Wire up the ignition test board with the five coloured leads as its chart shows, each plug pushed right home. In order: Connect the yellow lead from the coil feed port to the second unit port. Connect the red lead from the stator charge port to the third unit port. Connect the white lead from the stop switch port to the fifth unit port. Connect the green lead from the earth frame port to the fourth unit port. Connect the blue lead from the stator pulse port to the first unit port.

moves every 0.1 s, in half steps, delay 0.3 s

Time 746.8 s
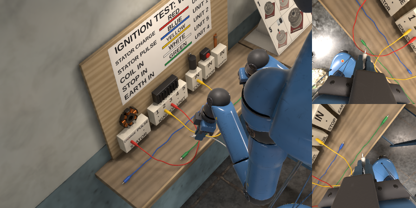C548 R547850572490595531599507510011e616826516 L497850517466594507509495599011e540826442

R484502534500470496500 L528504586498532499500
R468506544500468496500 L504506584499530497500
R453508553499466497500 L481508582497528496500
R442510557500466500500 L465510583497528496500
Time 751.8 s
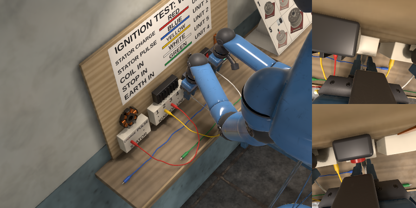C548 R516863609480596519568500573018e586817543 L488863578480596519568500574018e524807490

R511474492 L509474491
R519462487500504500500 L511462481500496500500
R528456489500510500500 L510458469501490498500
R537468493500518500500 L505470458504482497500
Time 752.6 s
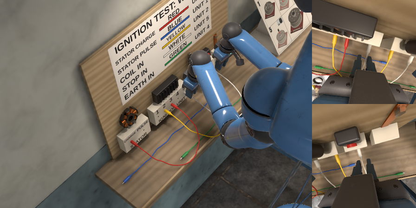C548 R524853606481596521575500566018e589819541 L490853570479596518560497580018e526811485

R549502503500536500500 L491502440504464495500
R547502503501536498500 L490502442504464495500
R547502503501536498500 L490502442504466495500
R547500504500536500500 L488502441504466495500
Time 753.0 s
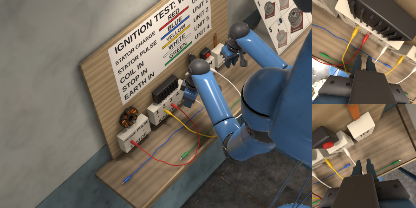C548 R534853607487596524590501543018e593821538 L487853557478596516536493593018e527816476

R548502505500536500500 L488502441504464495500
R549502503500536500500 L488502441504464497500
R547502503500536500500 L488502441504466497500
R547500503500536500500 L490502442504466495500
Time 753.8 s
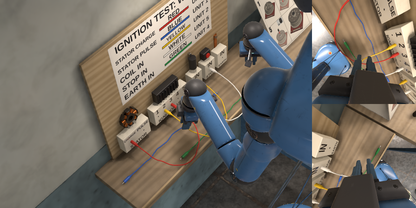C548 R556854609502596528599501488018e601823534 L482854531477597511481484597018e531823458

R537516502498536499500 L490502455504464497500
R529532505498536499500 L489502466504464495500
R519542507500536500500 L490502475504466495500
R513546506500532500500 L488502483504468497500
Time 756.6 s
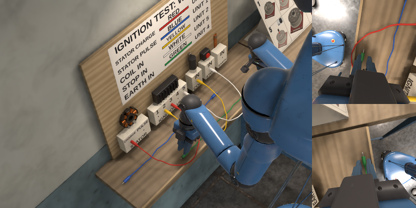C548 R570875611519596520573500431018e603824533 L479873516481597483427497568018e530823456

hold
R500502500
R500500500500500500482 L501500498500500500482
hold
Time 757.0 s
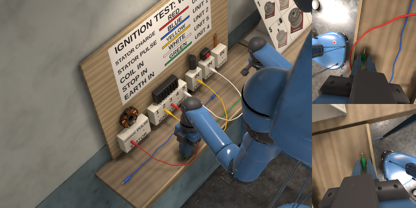C548 R570880611519596520573500431018e603824533 L480880516481596480427500569018e530823458

hold
hold
R500500500
hold
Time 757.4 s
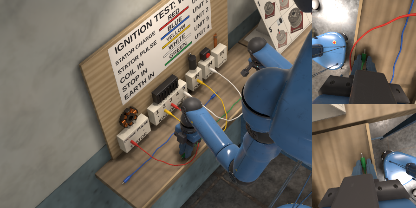C548 R570880611519596520573500431013e603824533 L480880516481596480427500569012e530823458

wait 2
R495470496500496500500 L504470506503504504500
R490440489500492500500 L509440513506510507500
R487430485500490500500 L510430516506510510500
R488436488500490500500 L511434514506508510500
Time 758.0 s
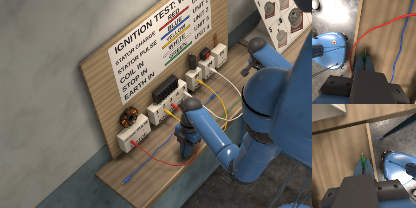C548 R570879611519596520573500432011e603824533 L480879516481596480427500569011e530823458

R492460494 L507460508505506504500
L501488503
R500500500
R500500500
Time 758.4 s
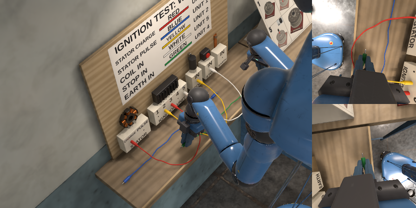C548 R567865609517596522578501437011e603824532 L482865519473595487433491574011e532824456

hold
hold
R501494498502498501500 L502494501501502503500
R501484498502492501500 L504484502502506505500
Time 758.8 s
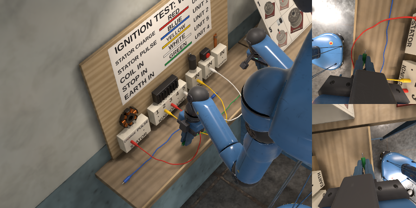C548 R567865609518596522578500437011e603824532 L482864520474596487433491574011e532824456

R502470496502486501500 L506470501506514507500
R503456495503480504500 L508456502506520510500
R502452492505474504500 L514452509506526512500
R500456491505470503500 L517456515505530509500
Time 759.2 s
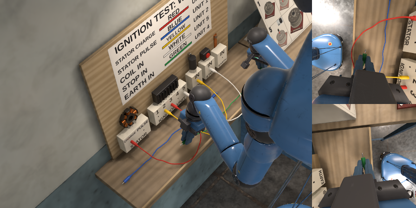C548 R567862608516596523580501440011e603824532 L483862520471595489436489576011e533824456

R494470493502466501500 L521468521500532504500
R488486492498464499500 L524484529496534500500
R486494493499464497500 L526494534494536499500
R485496495499464497500 L528498535493536497500
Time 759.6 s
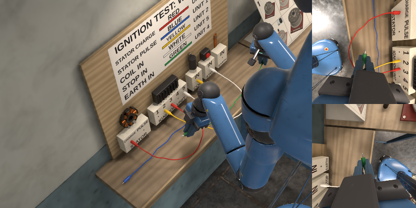C548 R567852607508595529591505459011e605825529 L486852522463593500455481587011e535825452

R486498493499464497500 L529500536493536497500
R485498490498464499500 L530500534493536497500
R485498490498464499500 L530498534493536497500
R486498493499464497500 L528498533493536497500
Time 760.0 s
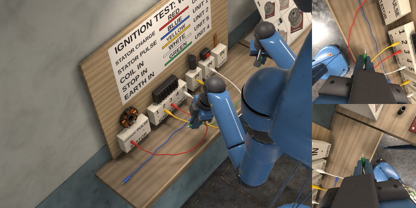C548 R564851605502596530599503486011e606825528 L492851530465593506480487597011e536824455

R483500494499464497500 L526500534493536497500
R482500496501464498500 L522500537493534497500
R476502504500464500500 L512502539493534497500
R469504514498464499500 L500504542495536497500
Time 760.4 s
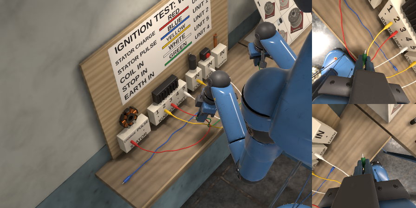C548 R561851603495596528599501514011e607825527 L499851537469595509508493599011e536823459

R460506523498464499500 L483506545496538498500
R454510531500462500500 L471510551498538499500
R452512537500464500500 L464512552498536499500
R449512538500464500500 L463512551497534501500
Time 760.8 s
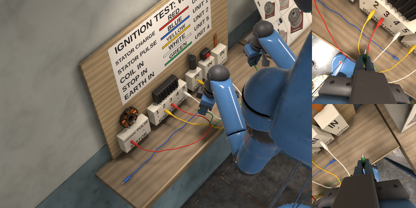C548 R554851605488596525591500541011e605825529 L500852547473596512535498594011e534821465

R452514537502468501500 L464514547499530502500
R457520535502476501500 L466520544500526500500
R464526529500484500500 L469526536500518500500
R471528524500490500500 L474528527500510500500
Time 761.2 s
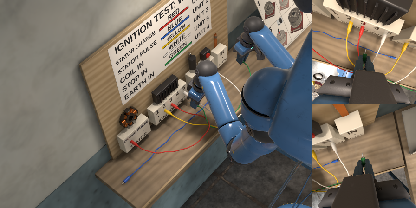C548 R543854613482596521576500565011e599822538 L492855558478596517559500581011e530818473

R481526517 L481526517
R489518510 L489518510
R493508506 L495508506
L499502502
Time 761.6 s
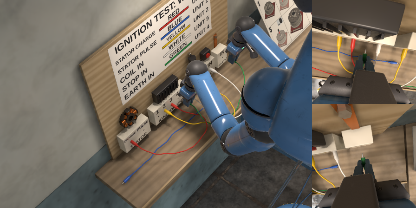C548 R536861620480596518568500573011e594819545 L486861566480596519568500573011e526814480

hold
R501500498
hold
hold
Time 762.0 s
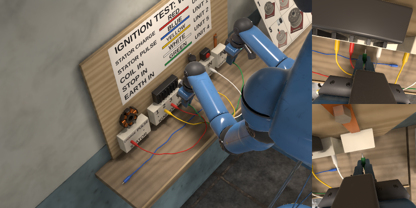C548 R534862621480596519568500573011e593818546 L484863567480596519568500573011e525813481

L499500502
R496500505 L496498505
R491500509 L489496508
R487500514 L484498515
R481498517 L480500519
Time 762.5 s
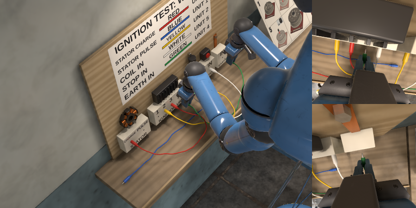C548 R534863621480596519568500573011e593819546 L484863567480596519568500573011e525813481

R478498518 L477498520
R476498522 L476500522
R475498524 L475500524
R475500526503498504500 L475500524
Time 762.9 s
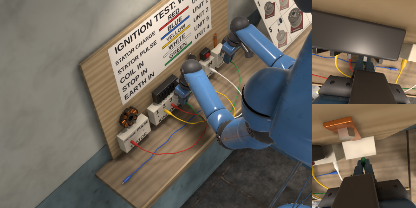C548 R531863624480596518568500573011e590817549 L481862570480596519568500573011e523811485

R478498523 L476498522
R479498521505500504500
hold
hold
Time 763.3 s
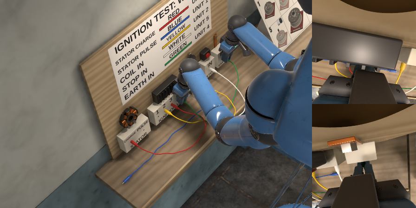C548 R530863625481597517568500574011e587814553 L480862571480596519568500573011e521808488

R491498509 L491498509
R503498499 L503498499
R504498497 L504498497
hold
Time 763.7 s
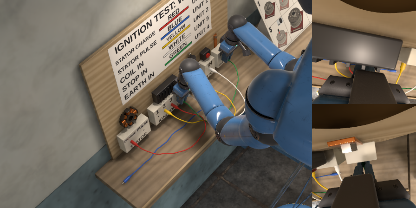C548 R530863625481597517568500574011e587814553 L480862571480596519568500573011e521808488

L501498498
hold
R500498500500500500514 L501498498500500500514
R501498498500500500507 L501498498500500500507
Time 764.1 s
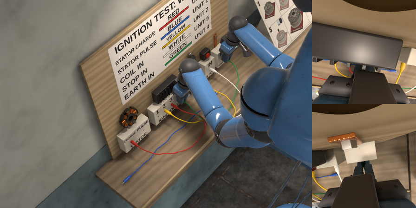C548 R530863625480596519568500573011e589816550 L480862571480596519568500573011e522810486

hold
hold
hold
L501500498
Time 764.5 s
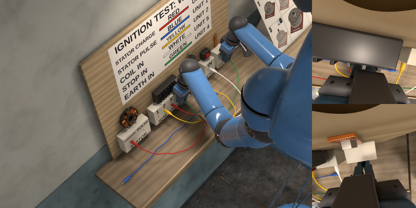C548 R530863625480596519568500573011e589816550 L480862571480596519568500573023e522810486

R500498500 L501498498
R504488497 L504490497
R508476493 L506478492
R511464485500504500500 L507464481500496500500
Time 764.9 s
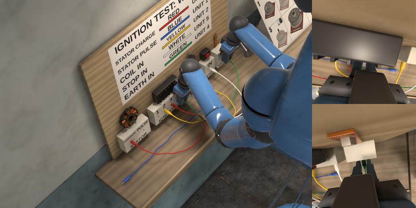C548 R530863625480596519568500573018e590816550 L480862571480596519568500573018e522810486

R511458481499508502500 L503456470500490500500
R504466478497516501500 L486466456500482500500
R497480474497526501500 L467482444498476499500
R489492472496532500500 L454492438498470499500
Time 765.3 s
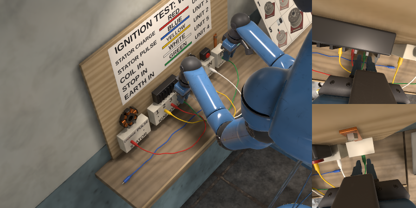C548 R532857623480596519569500572018e590817549 L481856568479596519566500575018e523811484

R483500474495534502500 L446500432500464500500
R485502475495534502500 L444502431499464502500
R486502473495534502500 L447502430499464502500
R488500474497536501500 L449500431500464500500
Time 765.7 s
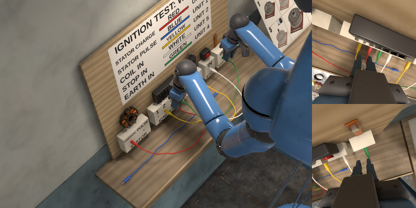C548 R531853617483596520583503556018e590818546 L473852555476596514550500587018e522814478

R486500473497534501500 L449502431498464499500
R486502473495534502500 L447502430500464500500
R486502473495536502500 L447502430500464500500
R486502473495534502500 L447502430497464501500
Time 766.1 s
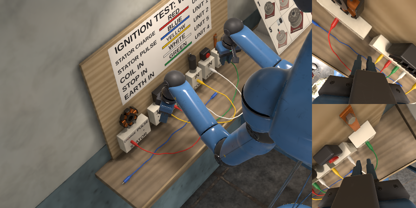C548 R528853611487597522595505532018e589818544 L461853540473596507524500597018e520817472

R486502473495534502500 L447500430499464502500
R486502473495534502500 L449500431500464500500
R486500473496534503500 L449500431500464500500
R484500473495536502500 L447500430499464502500
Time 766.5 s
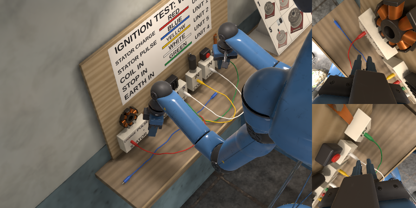C548 R525854605492597521600507505018e587818542 L449854524473596499496500600018e516817467

R486502473495536502500 L449502431499464502500
R486502473495534502500 L452508437500466500500
R489502477496534500500 L457516442498466499500
R489500481496534500500 L464528454498464499500
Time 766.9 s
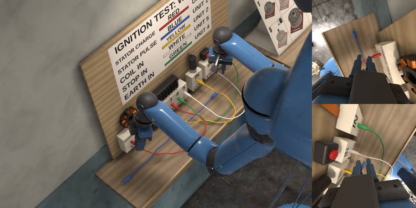C548 R521854599496598519597509477018e584818541 L437854509474596491468500595018e512817463

R491500487496534503500 L472538467500464500500
R494502490496534503500 L477546474499466502500
R494502493495530502500 L482546478499470502500
R496500494497522501500 L489534486500478500500
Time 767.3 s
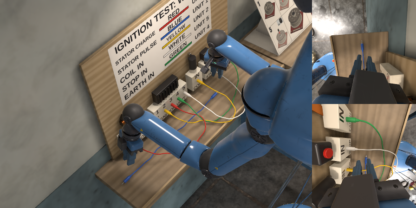C548 R518855595500599516587508452018e582817540 L428859497478596484444500583018e507816462

R497500496497514501500 L493520492500486500500
L497508496
L500502500502498501500
hold
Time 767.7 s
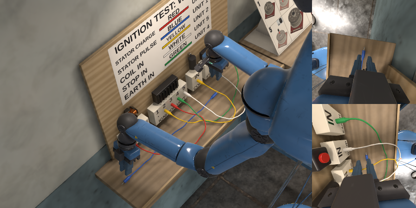C548 R517855593502599514576508435018e580816541 L424868493482596480428501569018e503814462

hold
hold
R504500500509502495500 L501502498
R506504501515502492500 L501504498
R508514502519502489500 L503508499
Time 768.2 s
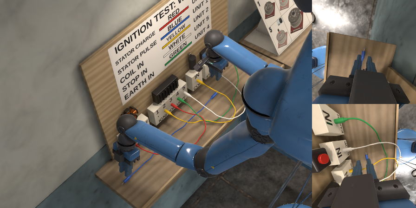C548 R517855593502599513575507434018e580816541 L424869493482596480427500568018e503814462

R508526502519502489500 L502512501499500502500
R506546501512502493500 L502518501
R502562501 L500520500
R500568500 L500520500
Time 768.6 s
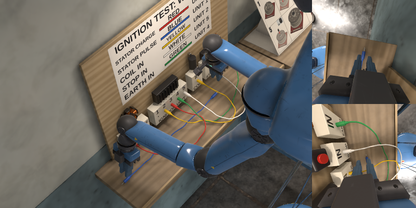C548 R518857593507597522575509434018e580817539 L424870493482596480427500568018e503814462

R495564496 L500518500
R487544485 L502514501
R479520474
R479506474 L500500500
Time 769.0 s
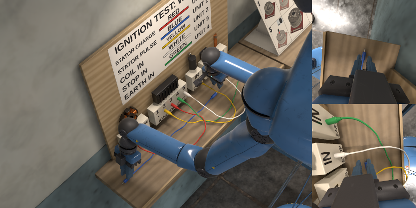C548 R519869594511596527574510434018e581817537 L424874493481596480427500568018e503814462

R485502480
R493500488500498500500
hold
L501500498
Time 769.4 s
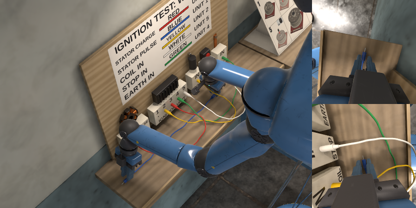C548 R515876590511596527574511434018e579817536 L424876493481596480427500568018e503814462

hold
hold
hold
hold
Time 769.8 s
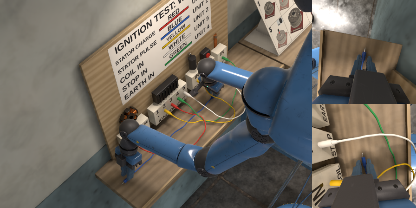C548 R514876588511596527574511434018e579817535 L425876493481596480427500568018e503814462

hold
R497500496496500494500 L500500500
R495504496490500489500 L498502499501500498500
R495508497490498489500 L498510499
R496516498494498490500 L498516499
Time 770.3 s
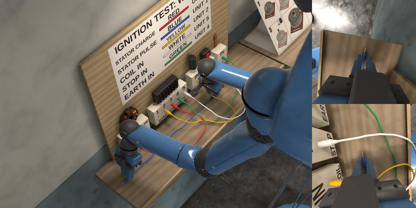C548 R514876588511596527575511434018e579817535 L425876493481596480427500568018e503814462

R499518497 L498514499
R498514499 L498512499
R500508500
hold
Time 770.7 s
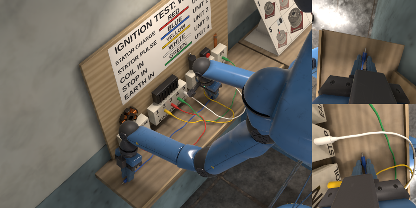C548 R514878588518596522575501434018e573814538 L424878493482596480427500568018e502814462

R500502500498500499482 L500500500500500500482
hold
R500500500
hold
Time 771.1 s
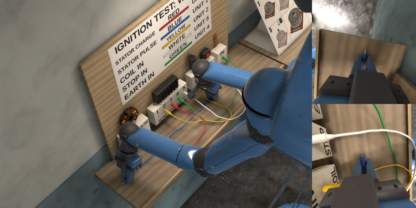C548 R513880588518596521575500434018e573813538 L424880493482596480427500568018e502813462

hold
hold
R500470491500496500500 L510470502500504500500
R497440483500492500500 L517440506500508500500
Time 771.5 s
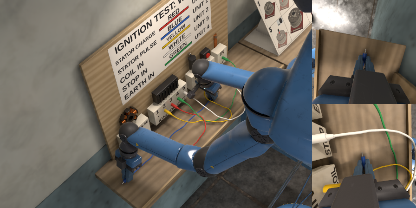C548 R513880588518596521575500434011e573813539 L424880493482596480427500568011e502813462

R496428480502490501500 L522430506500510500500
R496432480500490500500 L521436503498510499500
R498458486 L512460503
L504488502
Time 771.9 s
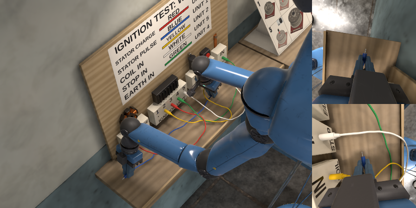C548 R513872585517596522578500437011e574814537 L426871494480596481429500571011e505815461

hold
hold
hold
hold
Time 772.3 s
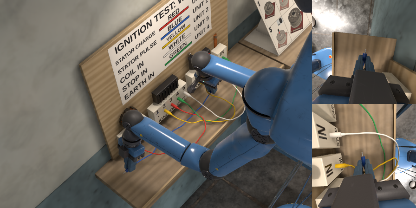C548 R513864583517596522580500440011e575815536 L429864494480596481432500573011e507816461

R509494491502496501500 L511494492502504501500
R518488480503492504500 L524488483502510501500
R531480464506486507500 L540482468504516500500
R545474448506482510500 L555476455506520501500
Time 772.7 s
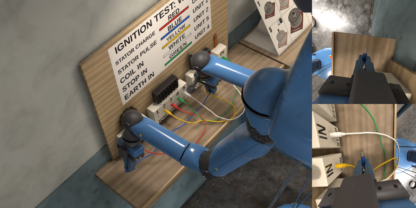C548 R513864583517596522580500440011e575815536 L429864494480596481432500574011e506816461

R556470438508478511500 L568468446506524501500
R559466431508474511500 L574466442506528501500
R556466429507472512500 L575468445506530501500
R546470431506472512500 L572470452506530501500
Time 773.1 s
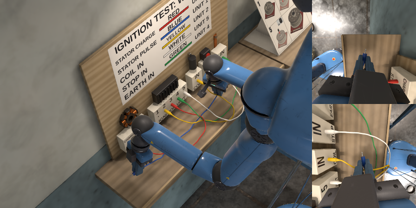C548 R520860574507596528587508450011e586821529 L439860486477597488443497582011e516821453

R523476433505472509500 L561476474506530501500
R495484436502470505500 L553484496505530498500
R466492437499466502500 L542492518505532498500
R445496438496464500500 L534498536507532499500
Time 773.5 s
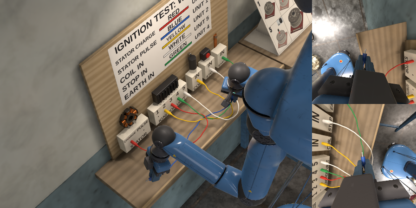C548 R531853558492594533594518471011e606826519 L455853475474597499463491593011e534826442

R436498439495464502500 L531498546507532499500
R434498438495464502500 L532498549507534499500
R434498438496464500500 L533498547507534499500
R434498438496464500500 L533498547507532499500
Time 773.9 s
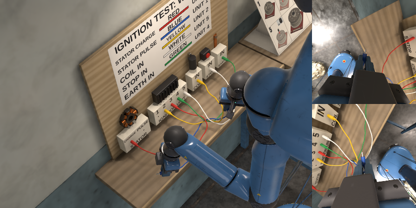C548 R523851544482594529598520496011e608826518 L464851480476597509487487598011e541826437

R435498445495464502500 L528498549507532499500
R433500455495464502500 L520500551507534499500
R429504477496466503500 L499504557507534499500
R425506500497466505500 L481506564507534499500
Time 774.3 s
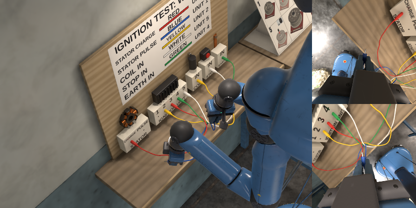C548 R508851531475595521595520522011e598825517 L471851491480596520512482598011e543826436

R421508522497466507500 L461508568509534500500
R419510539498468508500 L448510573509534500500
R420512548498470508500 L443512573509534500500
R422514547499470506500 L444512571509534500500
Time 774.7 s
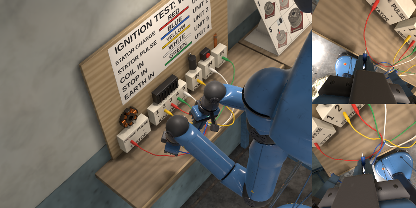C548 R492852527468594511585523547011e587822518 L470852504487595529537477590011e538826440

R430518544501474507500 L450516563506528501500
R442522539499482506500 L455522552504520500500
R458528533500490504500 L466528539504512500500
R472528527501494503500 L475528526504506502500
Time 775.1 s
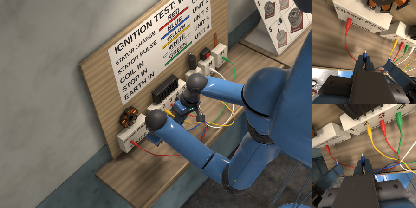C548 R474855537463593501571528565011e575817523 L458855520496593537559472576011e523823451

R484522519 L483522516
R490514511 L489514508
R497508505 L496508503
hold
